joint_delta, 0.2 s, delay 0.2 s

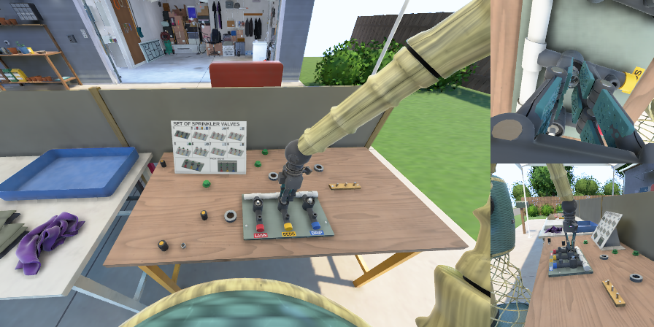R joints 144 20 18 128 -56 -32 142, 570 -181 105, 0 0 -100, -100 -5 0, 11. Torso joints 608. Base. Head 0 41. Camera 135 -1 665, 76 -1 -65, -1 -100 0

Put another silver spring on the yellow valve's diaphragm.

R493490501499500510506497 B500500500
